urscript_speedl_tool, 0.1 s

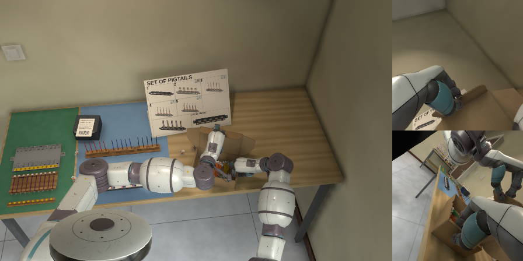R 208 1537 998, -22 93 30, -94 -29 21, 5, tips 22 40 153, 30 64 155, 5 67 154. L 124 1364 1084, 18 56 81, -11 83 -55, 0, tips 22 -49 152, 30 -67 156, 6 -68 154. Base. Camera 2403, 1 78 63, 100 -1 0

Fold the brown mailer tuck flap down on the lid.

speedl(in_tool([0.000, 0.000, 0.000, 0.00, 0.00, 0.00]), a=5) # right
rq_move(255) # right
set_thumb([0.000, 0.000, 0.000]) # right
set_index([0.000, 0.000, 0.000]) # right
set_middle([0.000, 0.000, 0.000]) # right
speedl(in_tool([-0.003, 0.042, 0.055, 0.75, 0.02, -0.03]), a=5) # left
rq_move(255) # left
set_thumb([0.000, 0.000, 0.000]) # left
set_index([0.000, 0.000, 0.000]) # left
set_middle([0.000, 0.000, 0.000]) # left
set_base([0.000, 0.000, 0.00])
